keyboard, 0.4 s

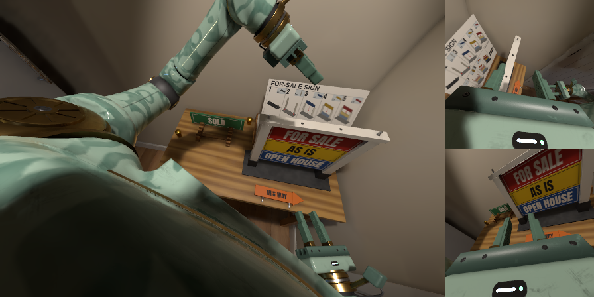R 234 453 58, -6 18 98, 97 23 1, 36. L 205 197 333, 81 56 -20, -13 -16 -98, 58. Base. Head 38 58. Camera 717, 0 85 53, 100 0 0

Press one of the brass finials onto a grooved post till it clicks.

L> a28 f73 w78 k7 q12 l6
